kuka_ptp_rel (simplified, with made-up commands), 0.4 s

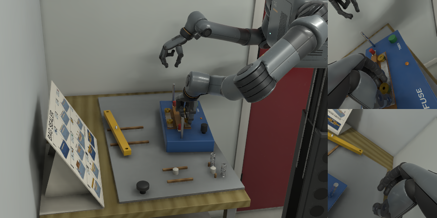R joints -12 43 -4 129 26 -71 26, 480 -330 209, 0 -1 -100, 100 0 0, 27, tips 17 25 123, 25 68 124, 6 69 124, -13 40 66. L joints 51 47 -89 112 42 -34 18, 425 -27 94, -1 1 -100, -29 96 1, 27, tips 17 -25 124, 26 -69 125, 6 -68 124, -13 -40 66. Torso joints 851. Base. Camera 591 1430 840, -4 -90 -44, -100 3 3

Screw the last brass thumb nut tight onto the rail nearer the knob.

R: PTP_REL {A1 0.10, A2 0.00, A3 -0.07, A4 -0.09, A5 -0.01, A6 -0.02, A7 0.01}
L: PTP_REL {A1 -21.91, A2 -10.99, A3 12.81, A4 0.09, A5 -36.50, A6 -28.72, A7 40.80}
L: GRIP(26.9)
